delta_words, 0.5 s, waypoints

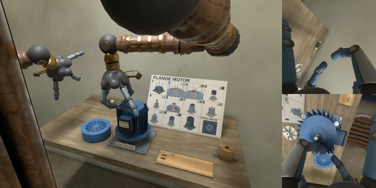R -110 367 724, 7 100 1, -81 6 -58, 23, tips 0 -21 163, 146 0 157, 0 21 163, -146 0 158. L -403 280 938, 5 57 82, -89 -34 29, 24, tips 0 22 163, 144 0 160, 0 -22 163, -146 0 157. Base. Camera 569, -1 39 92, 100 2 0

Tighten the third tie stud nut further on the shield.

R right 26 up 10 away 68 tipnear 7 ccw 33 open 1t500499500i499500501m500501500r500500500 L right 0 open 1t500500500i503500497m500500500r500500500 B500500500
